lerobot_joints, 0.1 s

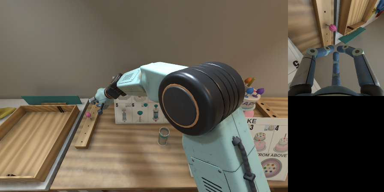R joints -29 27 88 53 26 -68, 539 420 979, 32 65 -69, 48 51 71, 9, tips 0 -14 145, 10 6 144, -11 6 144. Torso joints 191. Base. Head -6 42. Camera 60 201 1447, 74 -7 -67, -10 -100 0
{"j1.pos": -28.9, "j2.pos": 27.0, "j3.pos": 87.8, "j4.pos": 53.4, "j5.pos": 26.4, "j6.pos": -68.2, "grip.pos": 6, "thumb_x.pos": 0.0, "thumb_y.pos": -14.3, "thumb_z.pos": 144.9, "index_x.pos": 9.6, "index_y.pos": 5.8, "index_z.pos": 144.1, "middle_x.pos": -10.6, "middle_y.pos": 6.1, "middle_z.pos": 144.1, "t1.pos": 191.3, "forward.pos": 0.0, "left.pos": 0.0, "turn_left.pos": 0.0, "pan.pos": -5.6, "tilt.pos": 42.4}

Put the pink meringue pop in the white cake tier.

{"j1.pos": -28.7, "j2.pos": 26.7, "j3.pos": 88.1, "j4.pos": 52.4, "j5.pos": 26.7, "j6.pos": -67.2, "grip.pos": 7, "thumb_x.pos": 0.0, "thumb_y.pos": -13.1, "thumb_z.pos": 146.7, "index_x.pos": 10.0, "index_y.pos": 5.8, "index_z.pos": 147.0, "middle_x.pos": -11.0, "middle_y.pos": 6.0, "middle_z.pos": 147.0, "t1.pos": 191.2, "forward.pos": -0.1, "left.pos": 0.1, "turn_left.pos": 0.0, "pan.pos": -5.5, "tilt.pos": 42.4}
